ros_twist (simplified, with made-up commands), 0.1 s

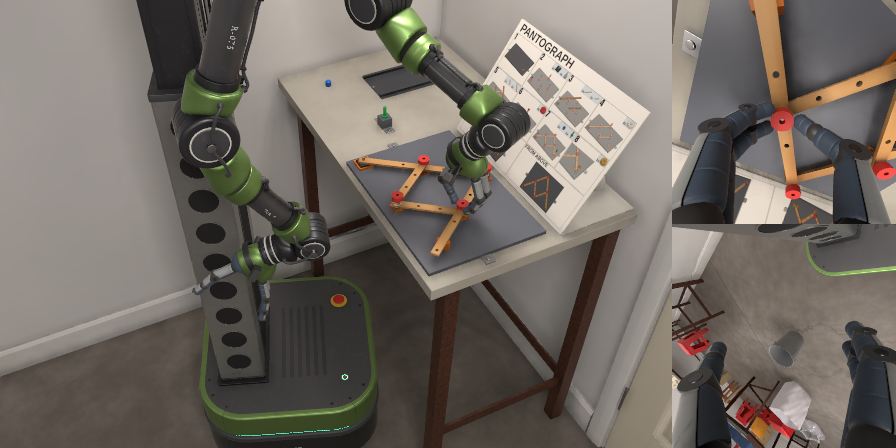R -81 -239 718, -52 -11 -85, 85 -6 -52, 126, tips 0 -75 146, 12 74 147, -12 74 147. L 419 -126 852, 0 0 -100, -71 70 0, 20, tips 0 19 144, 12 -18 146, -12 -18 146. Base. Camera 127 -1245 1869, 1 73 -69, 100 -6 -4

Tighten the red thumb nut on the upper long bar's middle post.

right_twist: {linear: {x: 0.000, y: 0.000, z: 0.000}, angular: {x: 0.00, y: 0.00, z: 0.00}}
right_gripper: {position: 0.126}
right_thumb: {thumb_x: 0.000, thumb_y: 0.000, thumb_z: 0.000}
right_index: {index_x: 0.000, index_y: 0.000, index_z: 0.000}
right_middle: {middle_x: 0.000, middle_y: 0.000, middle_z: 0.000}
left_twist: {linear: {x: 0.000, y: 0.000, z: 0.000}, angular: {x: 0.00, y: 0.00, z: 0.00}}
left_gripper: {position: 0.025}
left_thumb: {thumb_x: 0.000, thumb_y: 0.000, thumb_z: 0.000}
left_index: {index_x: 0.000, index_y: -0.011, index_z: 0.000}
left_middle: {middle_x: 0.000, middle_y: -0.020, middle_z: 0.000}
cmd_vel: {linear: {x: 0.000, y: 0.000}, angular: {z: 0.00}}
